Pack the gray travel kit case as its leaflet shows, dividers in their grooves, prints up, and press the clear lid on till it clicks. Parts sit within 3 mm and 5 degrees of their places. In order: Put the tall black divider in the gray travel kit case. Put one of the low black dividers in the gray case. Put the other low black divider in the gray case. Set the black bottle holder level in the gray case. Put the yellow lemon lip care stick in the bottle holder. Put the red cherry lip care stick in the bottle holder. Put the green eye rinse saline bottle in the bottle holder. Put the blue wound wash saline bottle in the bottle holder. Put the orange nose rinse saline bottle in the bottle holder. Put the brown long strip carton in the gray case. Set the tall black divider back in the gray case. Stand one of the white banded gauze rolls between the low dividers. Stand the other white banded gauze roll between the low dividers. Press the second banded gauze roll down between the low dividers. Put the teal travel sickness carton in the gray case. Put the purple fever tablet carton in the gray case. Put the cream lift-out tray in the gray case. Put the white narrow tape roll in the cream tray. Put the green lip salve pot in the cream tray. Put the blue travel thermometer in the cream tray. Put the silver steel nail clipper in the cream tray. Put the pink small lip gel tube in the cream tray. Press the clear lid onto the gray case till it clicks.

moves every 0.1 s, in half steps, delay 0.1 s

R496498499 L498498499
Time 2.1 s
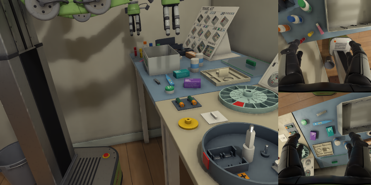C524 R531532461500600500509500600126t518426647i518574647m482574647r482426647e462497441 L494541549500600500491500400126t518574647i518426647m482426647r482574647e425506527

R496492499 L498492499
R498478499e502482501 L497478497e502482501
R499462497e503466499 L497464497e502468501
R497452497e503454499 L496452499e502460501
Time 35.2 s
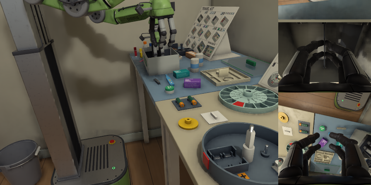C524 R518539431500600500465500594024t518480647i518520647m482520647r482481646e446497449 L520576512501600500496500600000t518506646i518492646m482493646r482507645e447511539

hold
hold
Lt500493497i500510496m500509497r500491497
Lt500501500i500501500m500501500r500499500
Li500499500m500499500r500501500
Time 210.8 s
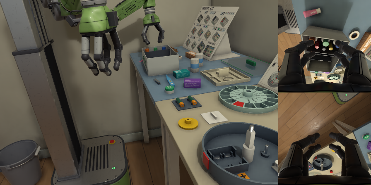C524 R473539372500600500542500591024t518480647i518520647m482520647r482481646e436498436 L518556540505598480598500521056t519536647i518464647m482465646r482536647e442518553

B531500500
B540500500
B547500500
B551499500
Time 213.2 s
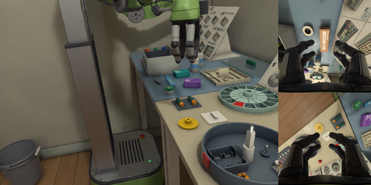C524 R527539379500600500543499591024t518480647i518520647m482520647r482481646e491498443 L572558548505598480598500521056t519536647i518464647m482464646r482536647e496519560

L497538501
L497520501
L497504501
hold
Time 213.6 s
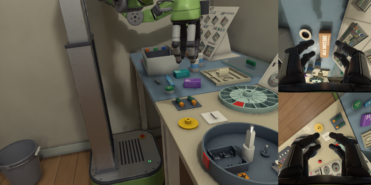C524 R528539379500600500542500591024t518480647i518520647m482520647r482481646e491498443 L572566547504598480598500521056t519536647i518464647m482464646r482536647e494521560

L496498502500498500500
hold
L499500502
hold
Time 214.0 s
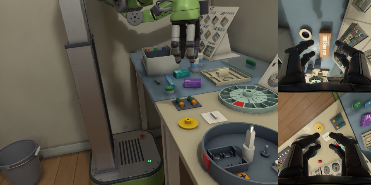C524 R528539379500600500543500591024t518480647i518520647m482520647r482481646e491498443 L572566548505598480598500522056t519536647i518464647m482464646r482536647e494521560

hold
L497498501
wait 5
L499522502
L499544502
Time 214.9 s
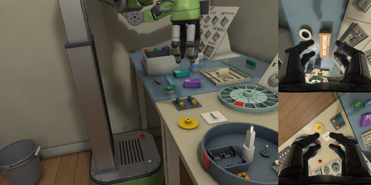C524 R528539379500600500542500591024t518480647i518520647m482520647r482481646e491498443 L572566547504598480598500522056t519536647i518464647m482464646r482536647e494521560

L499552502
L498548503
L496540502
L497528501499502497500
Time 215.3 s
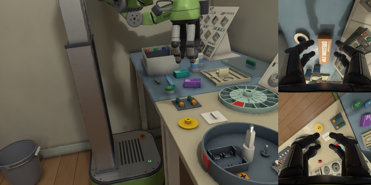C524 R528539379500600500543500591024t518480647i518520647m482520647r482481646e491498443 L572577548504598480598501522056t519536647i518464647m482464646r482536647e493524560

L497516501
hold
hold
hold
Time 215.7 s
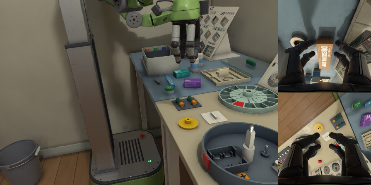C524 R528539379500600500543500591024t518480647i518520647m482520647r482481646e491498443 L572581548505598480598500521056t519536647i518464647m482464646r482536647e492525560

Lt500495500i500505500m500505500r500495500
hold
Lt500495500i500505500r500495500
Lt500495500i500505500m500505500r500495500
Lt500495500i500505500m500505500r500495500
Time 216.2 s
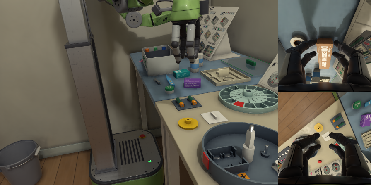C524 R528539379500600500542500591024t518480647i518520647m482520647r482481646e491498443 L572581548505598480598500521047t519531647i518468647m482469646r482532647e492525560

Lt500495500i500505500r500495500
Lt500498500i500505500m500505500r500495500
Lt500497499i500504499m500504499r500496499
Lt500491497i500513496m500512496r500487496
Lt500485495i500521493m500521493r500479493
Lt500483495i500524492m500523493r500476492
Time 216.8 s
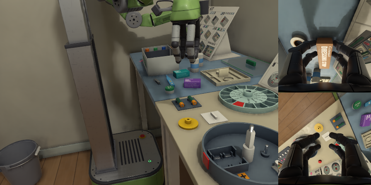C524 R528539379500600500542500591024t518480647i518520647m482520647r482481646e491498443 L572581548505598480598500521037t519526646i518473646m482474646r482527646e492525560

Lm500522493
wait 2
R522502521500496500500t500505500i500495500m500495500r500504500 L493476515502498501500
R549504543500494500500 L487452532503498502500
R567506559500492500500t500505500i500495500m500495500r500504500 L478440553506498502500
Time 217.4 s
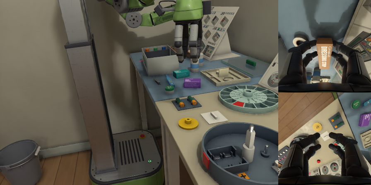C524 R531539382500600500541500591020t518482647i518518647m482518647r482482646e491498444 L572577550505598481598500522036t519525646i518474646m482474646r482526646e492524560

R574508566500490500500t500507497i500490496m500490496r500510496 L470438569508498503500
R577508573500490500500t500501500i500499500m500499500r500501500 L467436578510498504500
R575508576501490498500 L466434580510496504500
R570508580501490498500 L466434580510496504500
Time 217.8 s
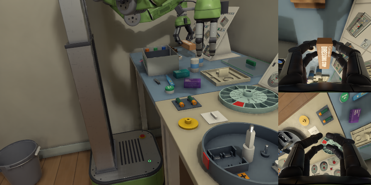C524 R548541397499600500534500594008t518487646i518512645m482512645r482488645e494500447 L565564564504599487597499523035t519525646i518474646m482474646r482526646e489522562

R564508586501490498500 L466434580510498504500
R555508592501492498500 L466434580511498505500
R548506597501492498500 L466436580511496505500
R542506598501492498500 L468438577510496504500
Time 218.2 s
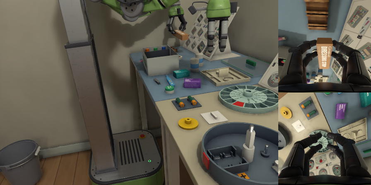C524 R561543416499600500528500596012t518486647i518514646m482514646r482485646e497503451 L558550581502600494597499526035t519525646i518474646m482474646r482526646e488516565

R541506600501494498500 L470444569508498505500
R541506600501494498500 L476458549507500504500
R539506598501492498500 L484472533505500503500
R529506599501492498500 L492486516
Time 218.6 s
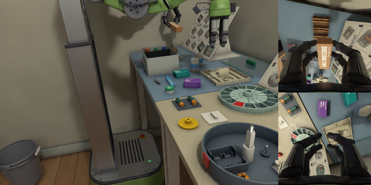C524 R571545437499600499523501597012t518486647i518514647m482514647r482485646e500505456 L553540594500600499596500527035t519525646i518474646m482474646r482526646e487506568

R514506604503492499500
R493506604503492499500e483494523 Le490480496
R475506603501492498500e470496521
R460506600501492498500e463508517
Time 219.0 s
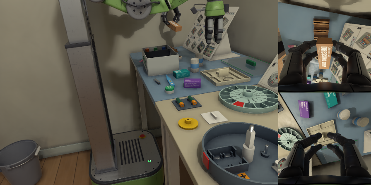C524 R573546460500600499517501599012t518486647i518514647m482514647r482485646e500506461 L553539596499600500596501527035t519525646i518474646m482474646r482526646e487504568

R452506595503490499500e461510513
R450508594503490499500e463502510
R453508596502492501500e473502509
R464510598502492501500e491506511
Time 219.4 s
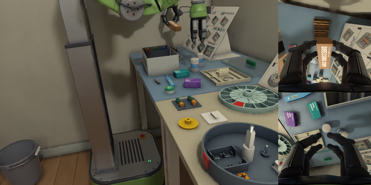C524 R563548481501600499510501599012t518486647i518514647m482514647r482485646e491507464 L552539596499600500596501527035t519525646i518474646m482474646r482526646e487504568

R475510603502490501500 Le490482496
R492508606502490501500 Le494482498
R506508606503490499500
R517508603503490499500
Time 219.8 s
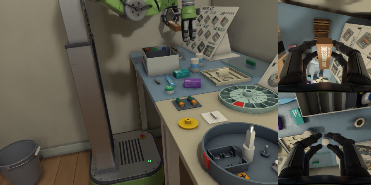C524 R559550504500600498503502600012t518486647i518514647m482514647r482485646e492508468 L553539596499600500596501527035t519525646i518474646m482474646r482526646e486502568

R523510602503490499500
R525506594503490499500
R521504579503492499500
R514502556503494499500
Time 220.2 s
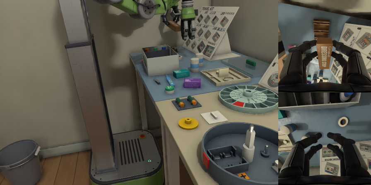C524 R563553525500600498496502600012t518486647i518514647m482514647r482485646e503508479 L553539596499600500596501527035t519525646i518474646m482474646r482526646e486501568

R507500530
R504498509
R500498500
hold
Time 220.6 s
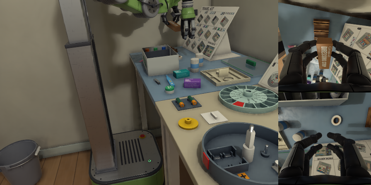C524 R565553532500600499494501600012t518486647i518514647m482514647r482485646e507508484 L552539596499600500596501527035t519525646i518474646m482474646r482526646e486501568

hold
hold
hold
R499500497
hold
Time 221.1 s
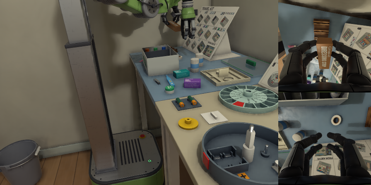C524 R565553532500600500494500600012t518486647i518514647m482514647r482485646e507508484 L553539596499600500596501527035t519525646i518474646m482474646r482526646e486501568

R499498497
hold
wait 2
B497500500
B486500500
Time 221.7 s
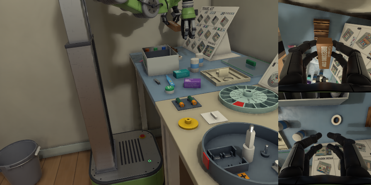C524 R565553531500600500494500600012t518486647i518514647m482514647r482485646e507508484 L553539596499600500596501527035t519525646i518474646m482474646r482526646e486501568

B471500500
B457499500
B448499500
B442499500
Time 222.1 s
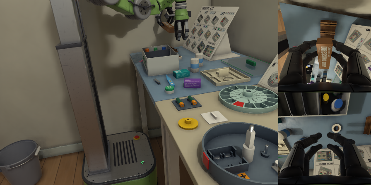C524 R552553529500600500494500600012t518486647i518514647m482514647r482485646e495508482 L540539594499600500596501527035t519525646i518474646m482474646r482526646e474501566

L497496498501498498500 B441499500
R506502499 B446499500
B454499500
B466500500
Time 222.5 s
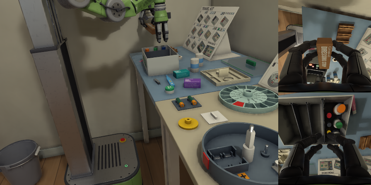C524 R526552525501600500494500600012t518486647i518514647m482514647r482485646e471508478 L513538590500600500596500528035t519525646i518474646m482474646r482526646e450502562

B481500500
hold
hold
hold
